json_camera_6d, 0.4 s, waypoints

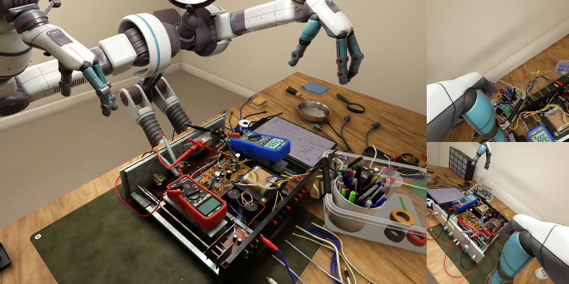R -304 -107 663, -4 77 64, 90 31 -32, 119, tips 21 -14 152, 30 130 154, 6 130 155. L 271 -191 711, -5 80 60, -74 -44 51, 119, tips 22 14 152, 30 -130 154, 6 -130 154. Camera 667, 5 -80 -60
{"right": {"position": [-0.304, -0.107, 0.663], "rotation": [0.442, -0.564, 0.698, 0.896, 0.309, -0.319], "gripper": 0.119, "thumb": [0.021, -0.014, 0.152], "index": [0.030, 0.130, 0.154], "middle": [0.006, 0.130, 0.155]}, "left": {"position": [0.271, -0.191, 0.711], "rotation": [-0.673, 0.414, -0.613, -0.738, -0.437, 0.515], "gripper": 0.119, "thumb": [0.022, 0.014, 0.152], "index": [0.030, -0.130, 0.154], "middle": [0.006, -0.130, 0.154]}}

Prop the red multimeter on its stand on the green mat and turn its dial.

{"right": {"position": [-0.237, -0.002, 0.670], "rotation": [-0.011, -0.634, 0.774, 1.000, -0.019, -0.001], "gripper": 0.119, "thumb": [0.021, -0.014, 0.152], "index": [0.030, 0.130, 0.154], "middle": [0.006, 0.130, 0.155]}, "left": {"position": [0.271, -0.191, 0.711], "rotation": [-0.673, 0.414, -0.613, -0.738, -0.437, 0.514], "gripper": 0.119, "thumb": [0.022, 0.014, 0.152], "index": [0.030, -0.130, 0.154], "middle": [0.006, -0.130, 0.154]}}
